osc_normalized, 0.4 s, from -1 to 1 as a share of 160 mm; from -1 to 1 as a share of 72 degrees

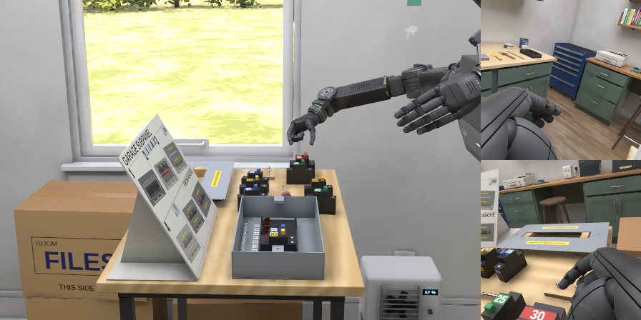R 502 -474 100, 1 77 -64, 100 0 1, 33, tips 13 8 105, 13 70 105, 6 36 62, -8 34 55, -18 33 50. L 350 416 379, 69 -42 -59, -55 -83 -6, 81, tips 13 10 103, 18 -89 104, 3 -89 105, -11 -90 102, -24 -88 86. Base. Camera 585 1540 619, 5 -96 -27, -100 -5 -1

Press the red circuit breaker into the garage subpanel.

[-0.009, 0.107, -0.072, 0.001, 0.000, -0.007, 0.19, 0.000, 0.000, 0.000, 0.000, 0.000, 0.000, 0.000, 0.000, 0.000, 0.000, 0.000, 0.000, 0.000, 0.000, 0.000, 0.000, 0.000, 0.000, 0.000, 0.000, 0.000, -1.00, 0.000, 0.000, 0.000, 0.000, 0.000, 0.000, 0.000, 0.000, 0.000, 0.000, 0.000, 0.000, 0.000, 0.000, 0.000, 0.000, 0.000, 0.000]
